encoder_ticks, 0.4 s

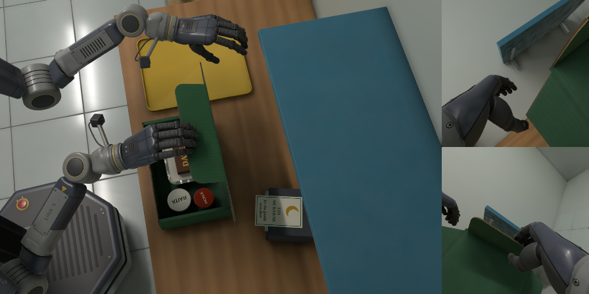R joints 13 12 -54 102 -84 -44 81, 564 -42 271, 93 -4 -36, 36 -4 93, 24, tips 16 32 123, 21 71 125, 3 71 125, -13 70 122, -27 70 109. L joints 5 35 3 77 45 -43 -43, 709 160 226, 64 -27 -72, -67 27 -69, 76, tips 15 -1 124, 21 -92 126, 4 -92 125, -12 -93 121, -28 -94 107. Torso joints 600. Base. Camera 543 -450 1258, 8 35 -93, 97 -25 -1
2200,2187,1439,3206,1097,1549,2966,24,16,32,123,21,71,125,3,71,125,-13,70,122,-27,70,109,2105,2452,2077,2925,2560,1554,1564,76,15,-1,124,21,-92,126,4,-92,125,-12,-93,121,-28,-94,107,600,0,0,2048

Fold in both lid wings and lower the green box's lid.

2250,2179,1497,3409,1544,1500,2565,76,15,3,124,21,92,125,3,93,125,-13,93,122,-28,94,108,2105,2451,2077,2926,2559,1554,1564,76,15,-1,124,21,-92,126,4,-92,125,-12,-93,121,-28,-95,107,600,0,0,2048
